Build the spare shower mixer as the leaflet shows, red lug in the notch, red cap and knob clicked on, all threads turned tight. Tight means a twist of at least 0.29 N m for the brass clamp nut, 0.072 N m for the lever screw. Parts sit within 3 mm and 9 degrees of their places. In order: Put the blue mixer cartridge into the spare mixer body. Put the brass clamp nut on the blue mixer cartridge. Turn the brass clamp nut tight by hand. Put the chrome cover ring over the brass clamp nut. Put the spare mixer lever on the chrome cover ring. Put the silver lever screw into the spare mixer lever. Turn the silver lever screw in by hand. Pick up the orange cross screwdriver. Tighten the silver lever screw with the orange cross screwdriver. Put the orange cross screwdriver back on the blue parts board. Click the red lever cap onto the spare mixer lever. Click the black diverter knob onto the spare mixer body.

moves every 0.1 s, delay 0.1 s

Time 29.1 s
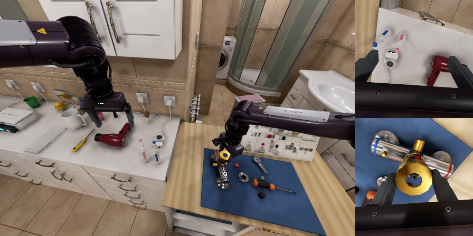C541 R560649346500600500459500591055e603549294 L442588339500600500400500499110e402507275

R500504499
R500504499
R500504499
R500504498
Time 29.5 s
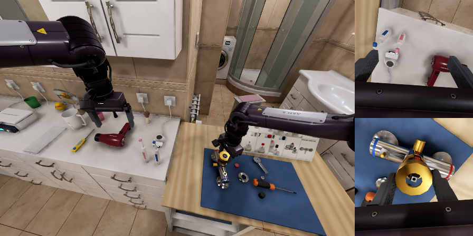C541 R560652346500600500459500591055e603549294 L442588339500600500400500499110e402507275

R500504498
R500504499
R500504499
R500505499
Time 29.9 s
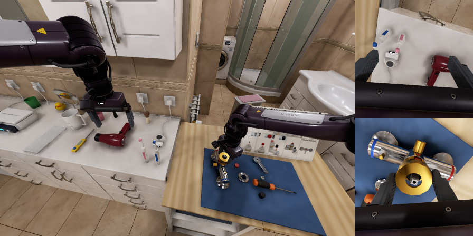C541 R560654346500600500459500591055e602551294 L442587339500600500400500499110e402507275

R500505499
R500504499
R500503499
R499504499
